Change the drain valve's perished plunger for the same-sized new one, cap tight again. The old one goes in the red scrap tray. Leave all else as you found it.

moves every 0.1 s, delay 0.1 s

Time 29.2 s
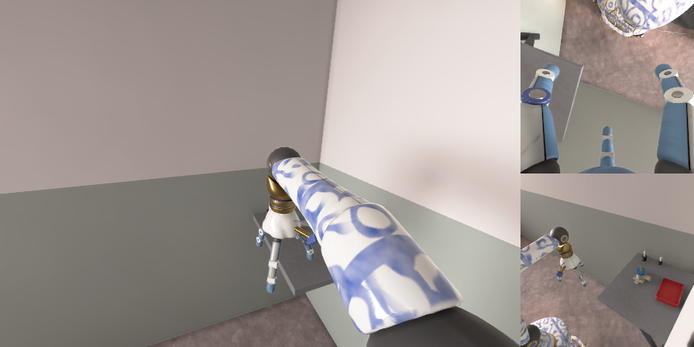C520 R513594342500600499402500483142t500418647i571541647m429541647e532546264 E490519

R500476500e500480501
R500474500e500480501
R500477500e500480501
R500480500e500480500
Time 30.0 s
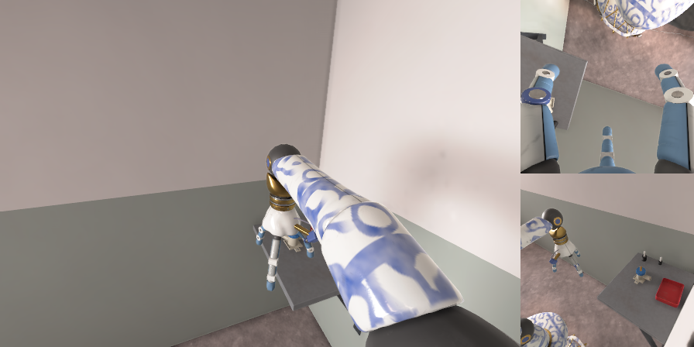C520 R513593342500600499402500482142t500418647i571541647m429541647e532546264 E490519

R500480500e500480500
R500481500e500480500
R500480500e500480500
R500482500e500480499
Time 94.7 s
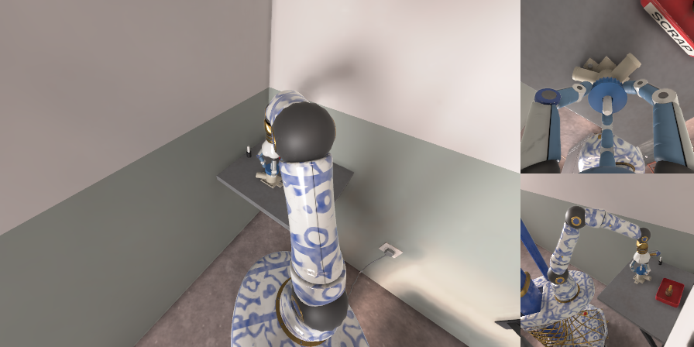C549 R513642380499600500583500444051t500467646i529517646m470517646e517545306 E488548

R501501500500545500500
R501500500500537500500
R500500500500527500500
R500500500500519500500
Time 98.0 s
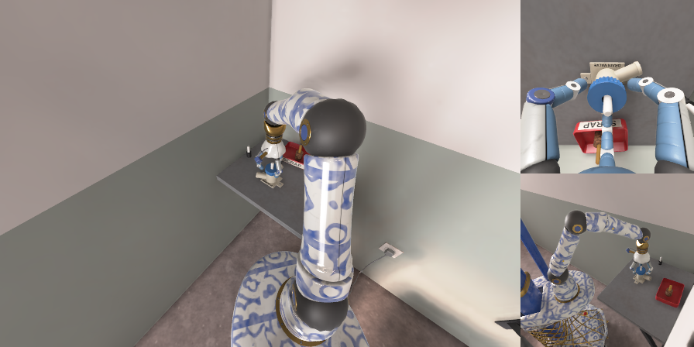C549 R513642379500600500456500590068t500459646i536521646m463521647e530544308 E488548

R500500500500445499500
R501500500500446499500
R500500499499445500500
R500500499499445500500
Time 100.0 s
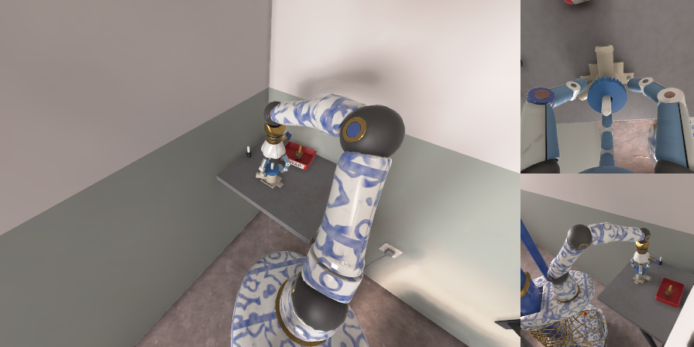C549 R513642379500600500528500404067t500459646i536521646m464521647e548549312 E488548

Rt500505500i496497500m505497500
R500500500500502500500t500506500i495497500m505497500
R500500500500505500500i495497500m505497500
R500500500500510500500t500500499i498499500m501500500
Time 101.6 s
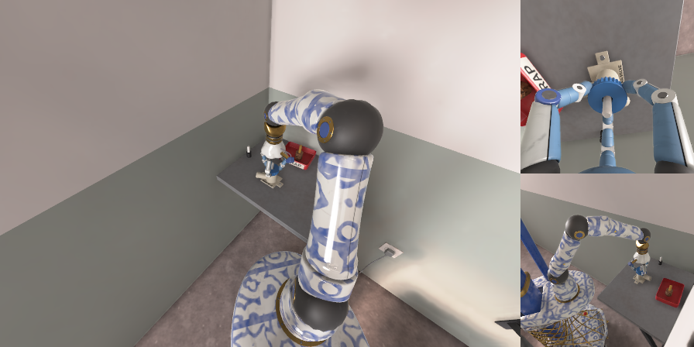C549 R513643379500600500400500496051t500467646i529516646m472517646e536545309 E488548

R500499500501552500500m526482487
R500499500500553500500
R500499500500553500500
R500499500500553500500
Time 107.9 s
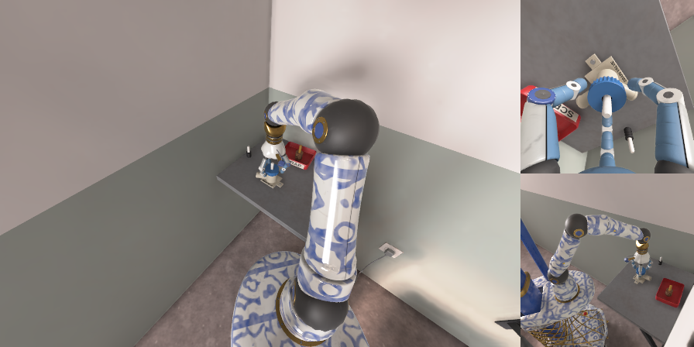C549 R513643379500600500401500517068t500458647i536521647m464521647e535545309 E488548

R500499500500446500500
R500500499500445500500
R500500500500445500500
R500500500499445500500
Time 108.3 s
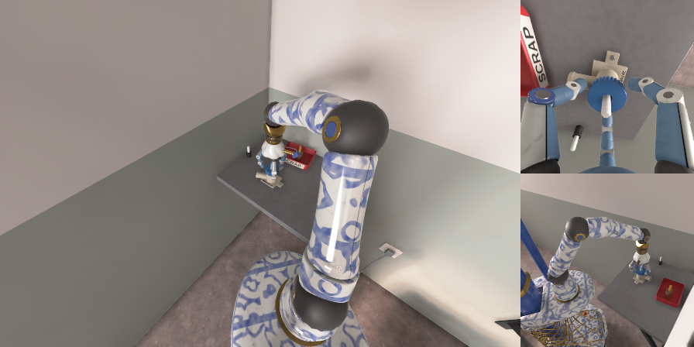C549 R513643379500600500421500438068t500458647i536521647m464521647e539546310 E488548

R500500500499445499500
R500500500500446500500
R500500500500454500500
R501500500500463500500e512505503
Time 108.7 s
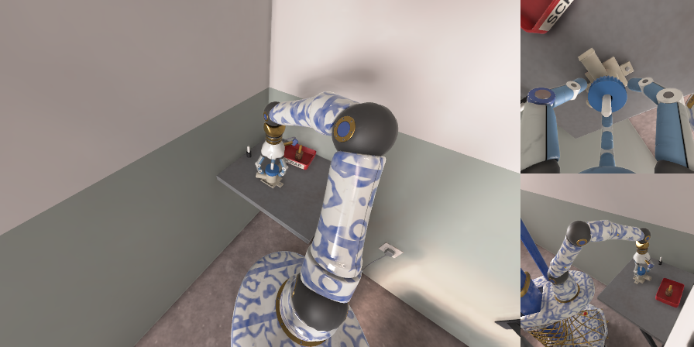C549 R513642379500600500491500400068t500458647i536521647m464521647e544548311 E488548

R500500500500473500500
R500500500500482500500
R500500500500491500500
hold
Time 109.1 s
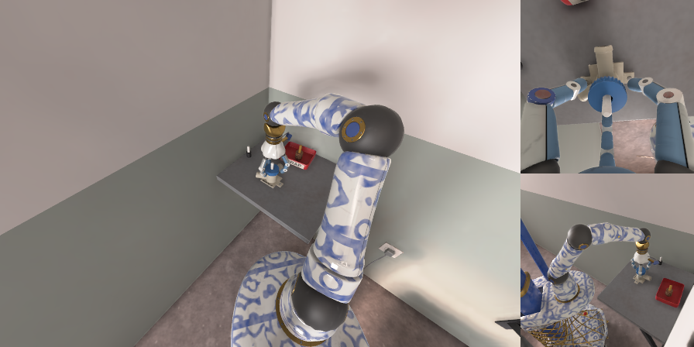C549 R513642379500600500527500404068t500458647i536521647m464521647e548549312 E488548

hold
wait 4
R500500499
hold
R500500500
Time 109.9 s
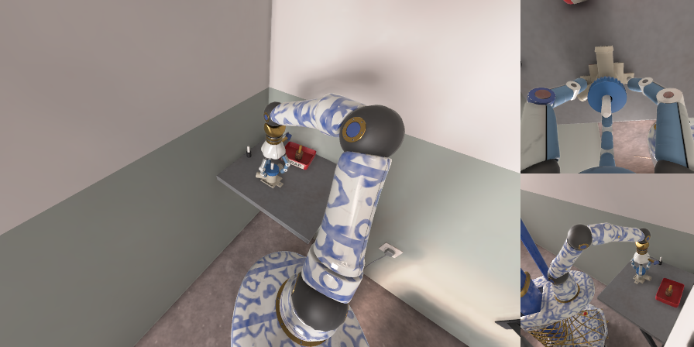C549 R513643379500600500528500404068t500458647i536521647m464521647e548549312 E488548

hold
Rt500503500i497498500m503499500
Rt500505500i495497500m505497500
Rt500505500
R500500500500501500500t500505500i495497500m505497500
Rt500505500i495497500m505497500
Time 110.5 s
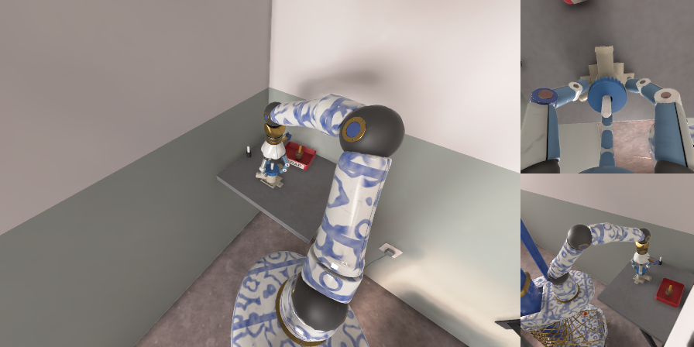C549 R513643379500600500528500404059t500462647i533519647m467519647e548549312 E488548

R500500500500502500500t500505500i495497500m505497500
R500500500500504500500t500506498i492495497m508495497
R500500500500510500500t500519493i476486489m524486489
R500500500500517500500t500530486i463479478m536478478
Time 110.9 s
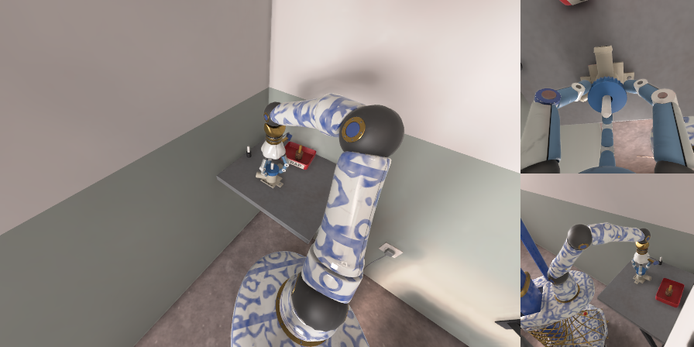C549 R513643379500600500524500403054t500465647i531517647m470518647e548549312 E488548

R500499500500528500500t500533484i460478474m539477474
R500499500500538500500m538477475
R500499500501546500500t500532485
R500499499501552500500
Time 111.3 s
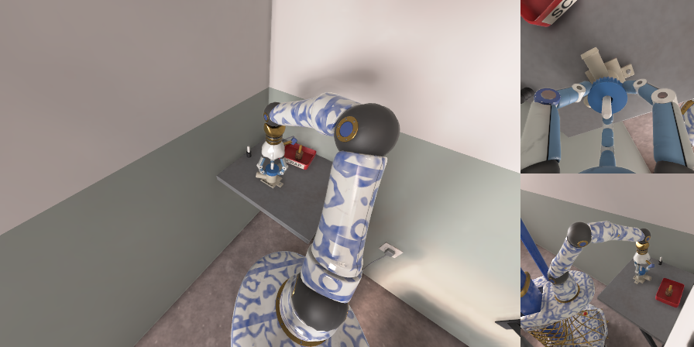C549 R513643379500600500484500401050t500467646i529516646m472517646e545548311 E488548

R500499499500554500500
R500499499500554501500
R500499499501555501500
R500498499500555500500
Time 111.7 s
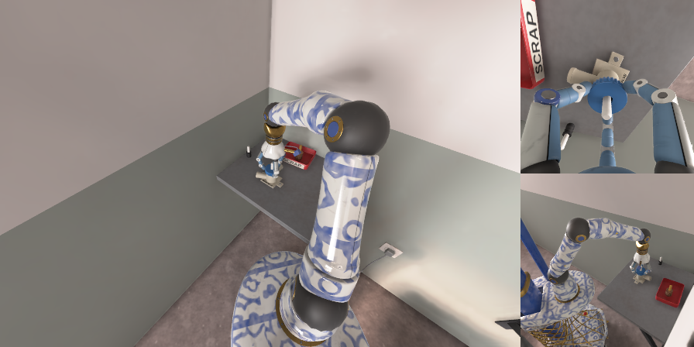C549 R513643379500600500418500443050t500467646i529516646m472517646e540546310 E488548

R500499500500554500500
R500499500500555500500
R500498499501555500500
R500498499501556500500
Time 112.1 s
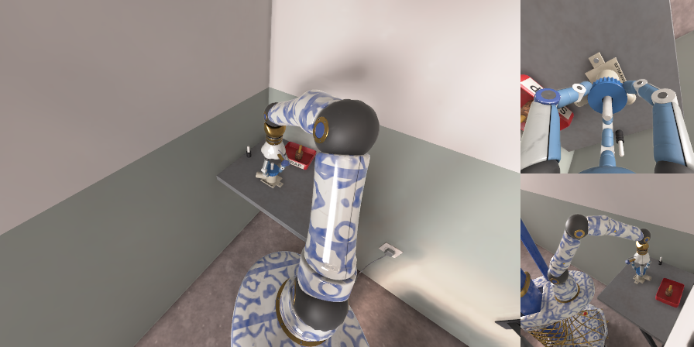C549 R513643379500600499403500522050t500467646i529517646m472517646e535545309 E488548

R500499500500556500500
R500499500500555501500
R500499500501555500500
R500499500501555500500i460479475m538476475
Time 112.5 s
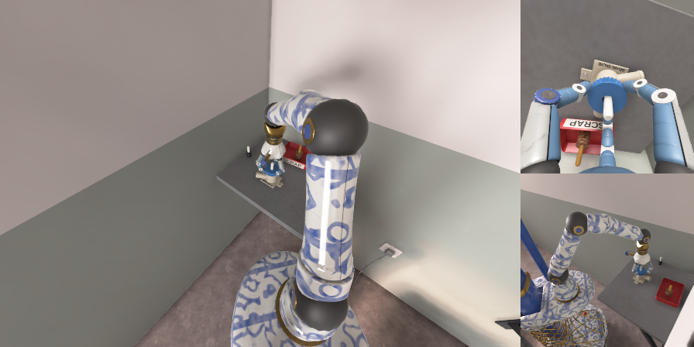C549 R513644379500600499452500587050t500467646i529516646m472517646e530545308 E488548

R500499500501555500500
R500499500500555500500
R500499500500555500500
R500499500501554500500
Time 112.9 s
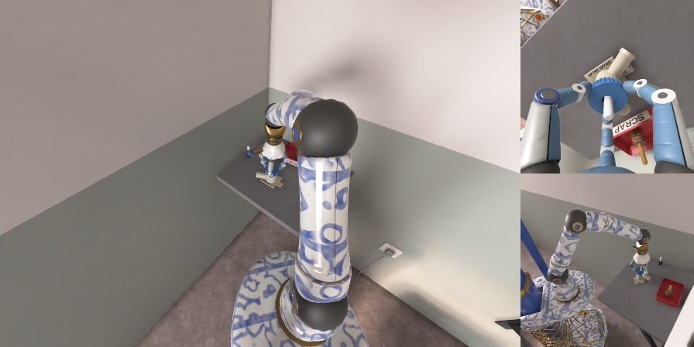C549 R513644379500600499533501594050t500467646i529517646m472517646e526545308 E488548

R500499500501555500500
R500499500500555500500
R500499500500555500500
R501499500501554500500
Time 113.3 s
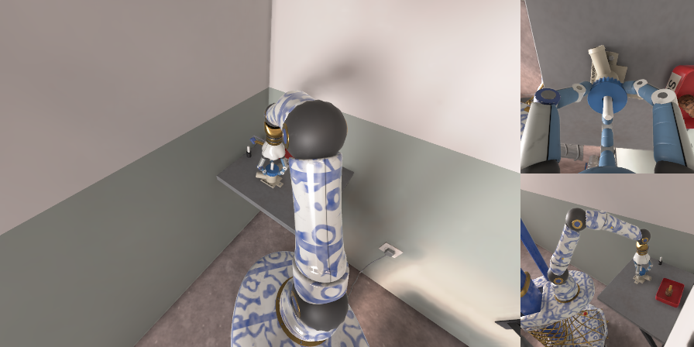C549 R513644379500600499592501539050t500467646i529517646m471517646e521545307 E488548

R501499500501555500500
R501499500500554500500
R500499500500547500500
R500499500500537500500
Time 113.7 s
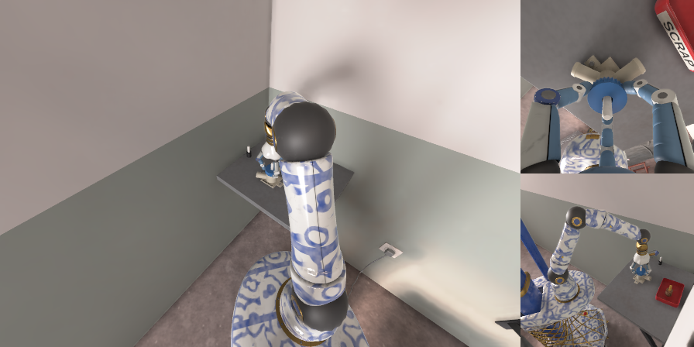C549 R513644379499600500591500459050t500467646i529517646m471517646e517545306 E488548

R501499500500529500500
R501499500500523500500
R501499500500518500500i459480475m537475475
R501499500500515500500
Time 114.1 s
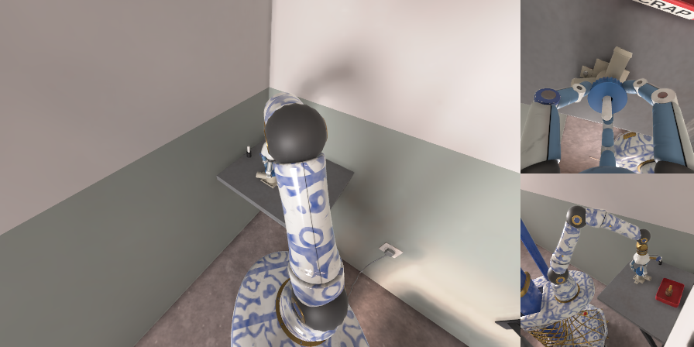C549 R513644379500600500563500422050t500467646i530516646m473518646e515545306 E488548

R501499500500515500500
R501499500500514500500i458482475m535473475e501500500
R501499500500511500500
R501499500500508500500
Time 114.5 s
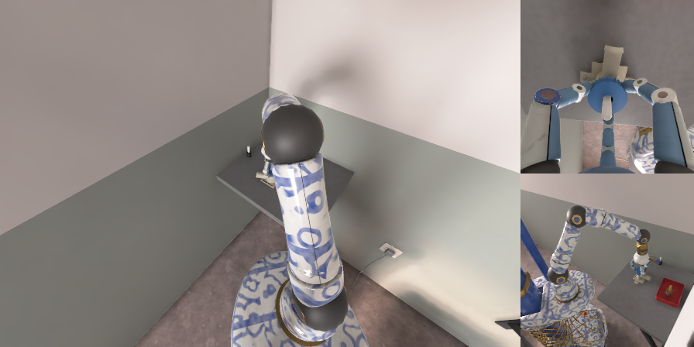C549 R513644379500600500545500411050t500467646i530515646m473518646e514546306 E488548

R501499500500506500500
R501499500500506500500i457484475
R500500500500499500500m533471476
Ri456486475m532470476
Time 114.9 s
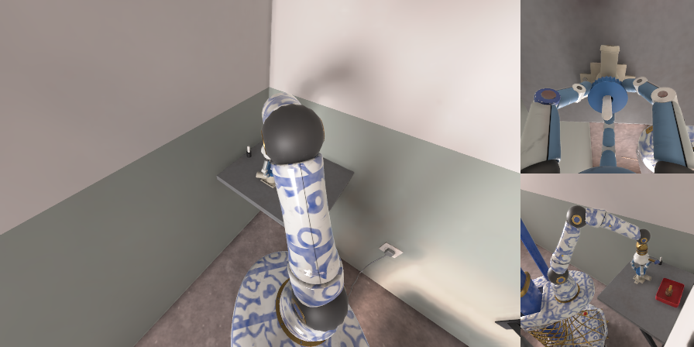C549 R513644379500600500538500408050t500467646i532514646m475519646e514546306 E488548

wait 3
Rt500521492i469487486m525482487
Rt500505498i492497498m506495498
R501499500500501500500t500499500i500501500m499500500
R501499500500500500500t500499500i500501500
Rt500499500i500501500m498500500
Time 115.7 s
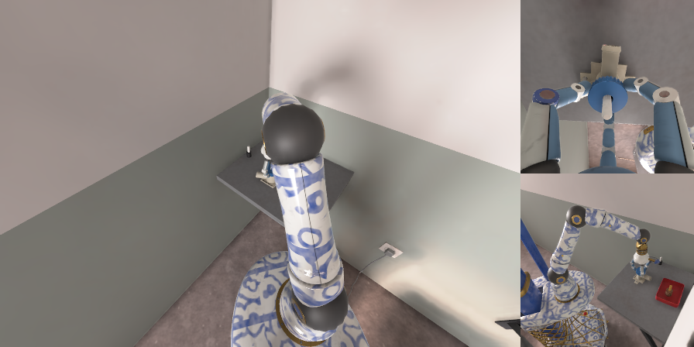C549 R513644379500600500542500409054t500465646i533515646m472520646e514545306 E488548

R500498500500499500500t500498500i501501500m498500500
R500490500500497500500t500493500i505504500m493503500
R500480500500494500500t500487500i510508500m486506500
R501467499500491500500t500484500i513510500m484507500
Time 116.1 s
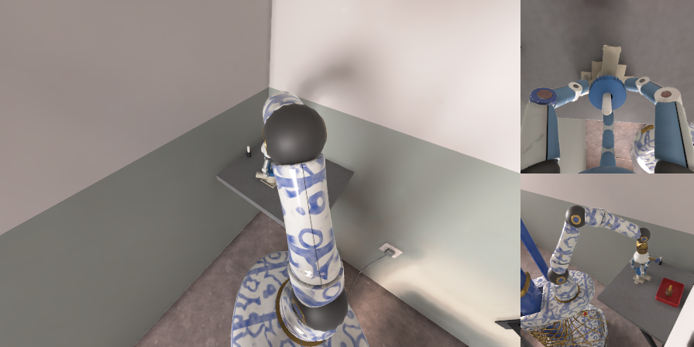C549 R513641379500600500545500411063t500460646i536518646m468521646e514545305 E488548

R504457499500490500500t500484500i513510500m485507500
R514454499500490500500
R525457500499490500500
R534464499499491500500
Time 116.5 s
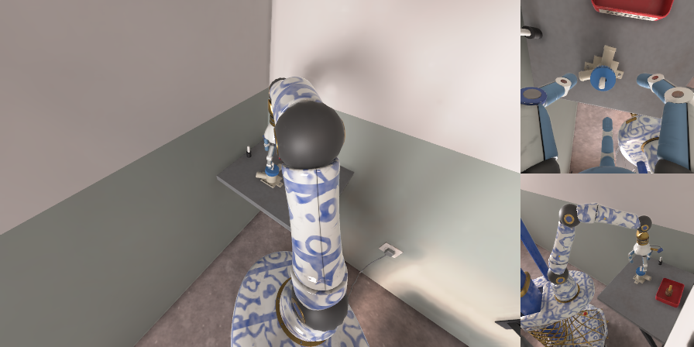C549 R517623379500600501558501419098t500443646i549528646m452528647e518541300 E488548

R538472499500493500500
R532480499500493499500m499500500
R522487499499493499500
R511493500
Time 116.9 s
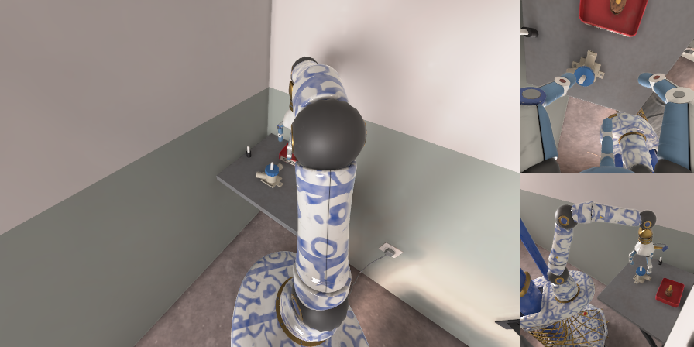C549 R531611379500600500568500426100t500442646i550529646m450529646e523540298 E488548

hold
R500500500500500500500
hold
hold
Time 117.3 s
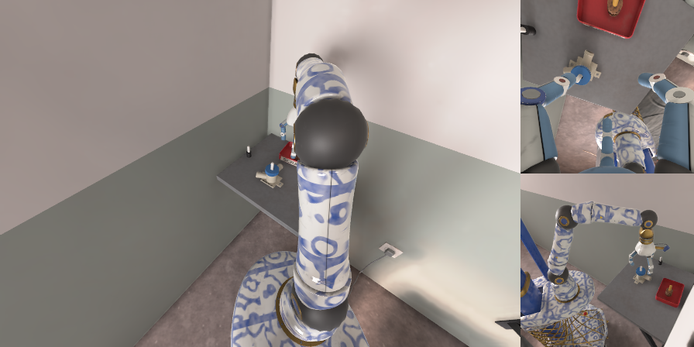C549 R533610379500600500569500428100t500442646i550529646m450529646e524540298 E488548

hold
R500500500
hold
hold
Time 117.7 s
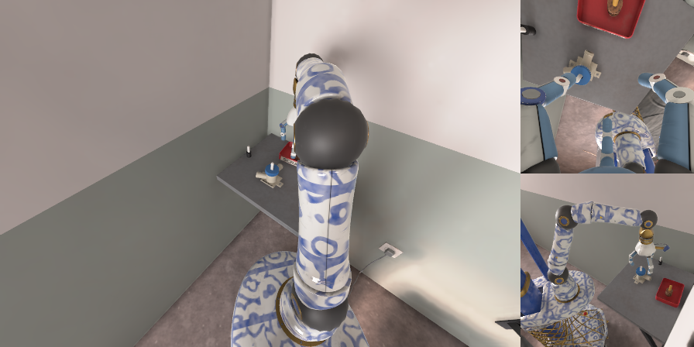C549 R533610379500600500569500428100t500442646i550529646m450529646e524540298 E488548

hold
hold
hold
hold
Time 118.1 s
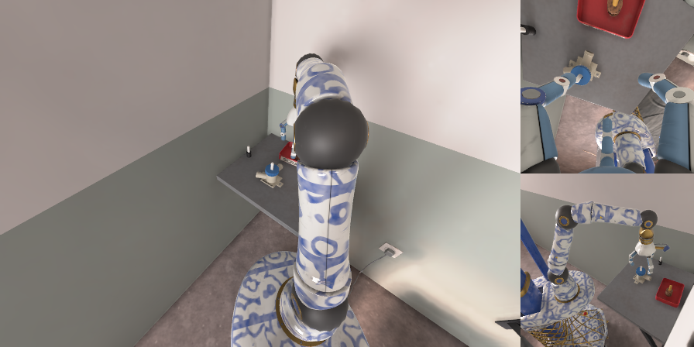C549 R533610379500600500569500428100t500442646i550529646m450529646e524540298 E488548

done
